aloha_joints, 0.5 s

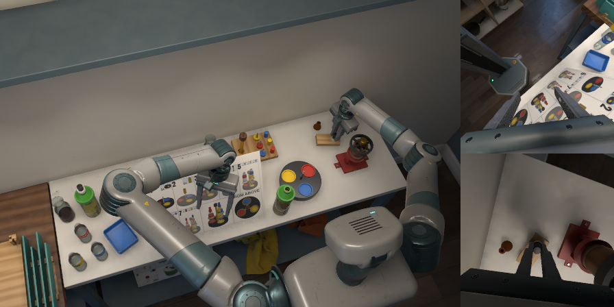R joints 57 42 -62 68 -114 85 -78, 689 -409 46, 0 0 -100, -99 -17 0, 19. L joints 103 37 -114 119 105 -84 -137, 454 211 230, -26 17 -95, 55 83 0, 90. Torso joints 882. Base. Camera -111 404 1678, 45 -19 -87, -31 -95 4
[1.804, 0.644, -1.995, 2.069, 1.825, -1.463, -2.397, 0.70, 0.997, 0.729, -1.080, 1.194, -1.993, 1.489, -1.362, 0.15, 0.882, 0.000, 0.000, 0.000]

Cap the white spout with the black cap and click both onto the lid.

[1.803, 0.641, -1.994, 2.060, 1.827, -1.465, -2.402, 0.70, 0.983, 0.713, -1.087, 1.154, -1.999, 1.460, -1.381, 0.00, 0.881, 0.000, 0.000, 0.000]
